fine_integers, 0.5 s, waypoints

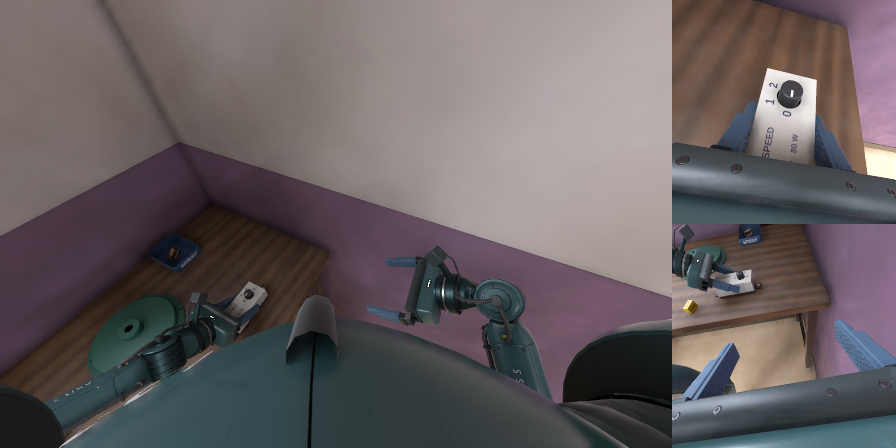R 327 -125 186, 44 71 -55, 87 -49 7, 110. L 371 224 35, 70 -41 -58, -51 -86 0, 57. Base. Camera 107 -6 640, 66 -5 -75, -7 -100 0
32684,-12477,18564,-20879,-12648,-11786,11000,37059,22434,3523,25079,-6787,12869,5738,0,0,0

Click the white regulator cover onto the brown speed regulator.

32688,-12482,18489,-20879,-12641,-11779,11000,37047,22449,3523,25083,-6784,12863,7862,4,5,1
